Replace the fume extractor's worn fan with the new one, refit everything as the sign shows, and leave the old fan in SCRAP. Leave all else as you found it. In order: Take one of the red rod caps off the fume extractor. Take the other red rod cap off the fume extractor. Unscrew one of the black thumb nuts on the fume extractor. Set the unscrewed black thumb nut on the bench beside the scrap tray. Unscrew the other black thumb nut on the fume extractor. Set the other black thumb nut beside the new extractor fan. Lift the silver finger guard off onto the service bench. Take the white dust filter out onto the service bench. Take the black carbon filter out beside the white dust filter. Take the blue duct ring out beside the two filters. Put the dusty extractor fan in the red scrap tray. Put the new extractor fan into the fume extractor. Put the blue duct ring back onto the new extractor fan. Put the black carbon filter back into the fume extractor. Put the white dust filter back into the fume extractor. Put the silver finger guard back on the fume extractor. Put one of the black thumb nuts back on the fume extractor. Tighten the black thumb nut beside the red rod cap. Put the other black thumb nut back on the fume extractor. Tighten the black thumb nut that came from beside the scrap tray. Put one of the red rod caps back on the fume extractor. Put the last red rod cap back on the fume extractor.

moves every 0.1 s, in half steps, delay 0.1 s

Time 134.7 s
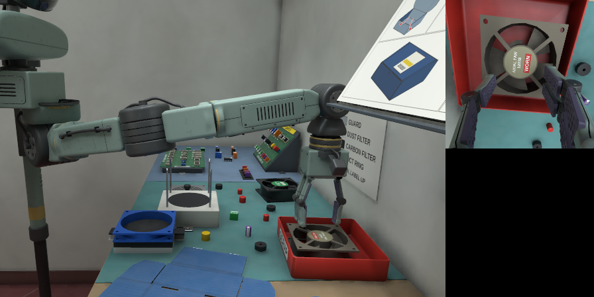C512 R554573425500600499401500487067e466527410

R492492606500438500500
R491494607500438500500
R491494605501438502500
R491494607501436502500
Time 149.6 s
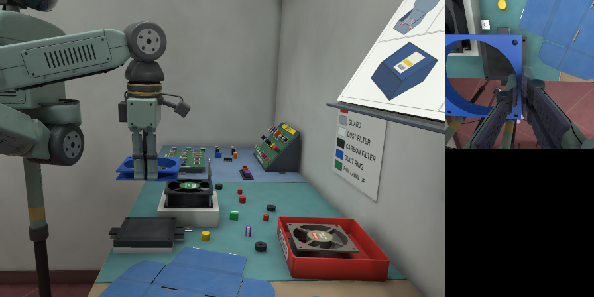C512 R465548417499600506507506400003e385513380

R552490598e604496502
R552494598e612506506
R550498597e603496517
R547506587
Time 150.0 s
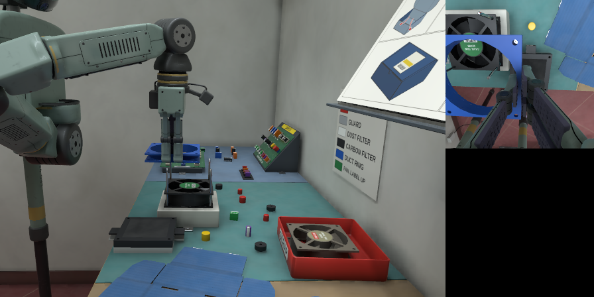C512 R475544437499600506507506400003e407510381

R529520555
R512532524
R502526503
hold
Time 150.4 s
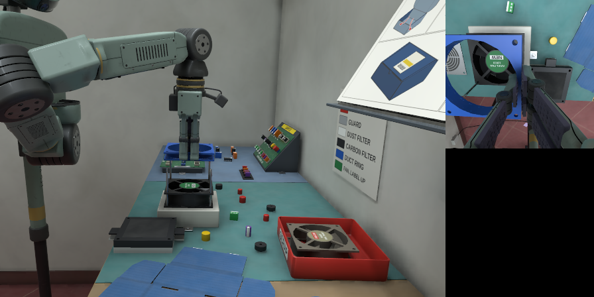C512 R482548449499600506507506400003e419508385

hold
hold
R499506498
R499514498
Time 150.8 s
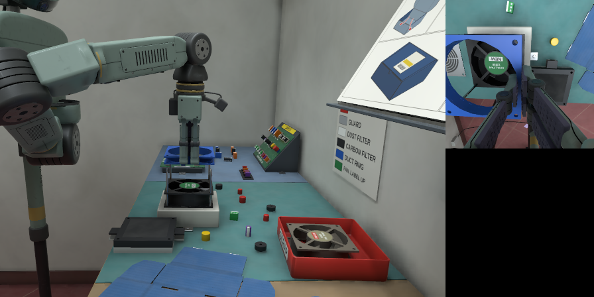C512 R482549449499600507507507400003e419509384

R499518498
R499516498
R500516500
R500514500
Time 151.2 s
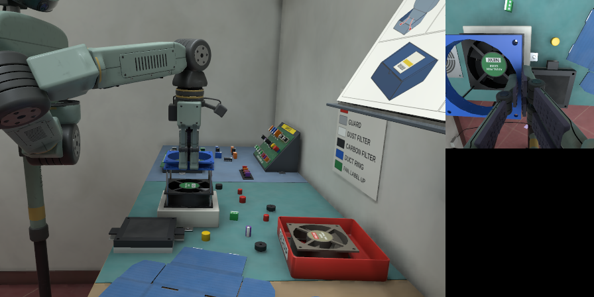C512 R482553449499600507507507400003e418510384

R500510500
hold
hold
hold
R500510500
